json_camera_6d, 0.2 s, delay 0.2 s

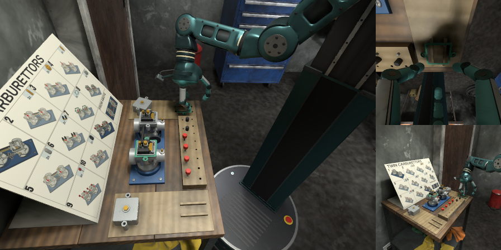R 19 -92 746, 20 66 72, 42 -73 55, 68, tips 0 -42 153, 36 21 152, -37 21 152. Base. Camera 520, 8 -69 -72
{"arm": {"position": [0.019, -0.092, 0.746], "rotation": [-0.887, -0.191, 0.420, 0.416, -0.725, 0.549], "gripper": 0.068, "thumb": [0.000, -0.042, 0.153], "index": [0.036, 0.021, 0.152], "middle": [-0.037, 0.021, 0.152]}, "base": [0.000, 0.000, 0.000]}

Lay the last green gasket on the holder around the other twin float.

{"arm": {"position": [0.018, -0.079, 0.759], "rotation": [-0.888, -0.191, 0.419, 0.415, -0.726, 0.549], "gripper": 0.068, "thumb": [0.000, -0.042, 0.153], "index": [0.036, 0.021, 0.152], "middle": [-0.037, 0.021, 0.153]}, "base": [0.000, 0.000, 0.000]}
